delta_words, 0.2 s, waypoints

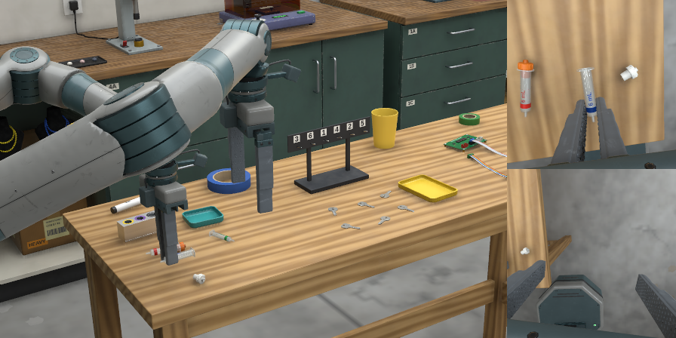R -27 579 1333, 0 100 0, 33 0 -94, 128. L -205 814 1544, 2 100 -6, 51 -6 -86, 14. Camera 857, -1 38 93, 100 4 0

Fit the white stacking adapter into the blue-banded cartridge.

R left 26 down 48 away 40 cw 13 close 10 L right 4 up 28 away 18 tipnear 12 cw 8 tipright 4 close 14
